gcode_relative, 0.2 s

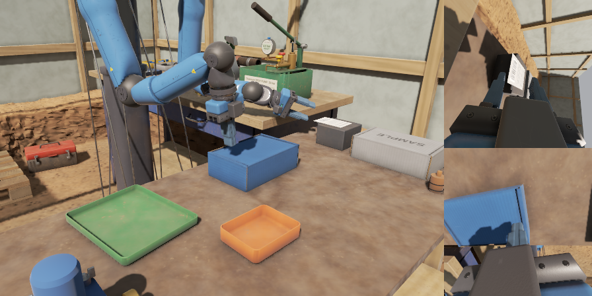R 519 -106 127, 4 14 -99, -7 -99 -15, 0. L 497 372 109, 71 62 -32, 45 -6 89, 49. Base. Camera 1081 -767 440, -62 70 -36, 75 66 0

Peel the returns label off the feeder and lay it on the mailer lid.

T1 G91 G1 X0.0 Y0.0 Z0.0 A0.0 B0.0 C0.0 S0.3
T2 G91 G1 X15.5 Y10.1 Z-10.1
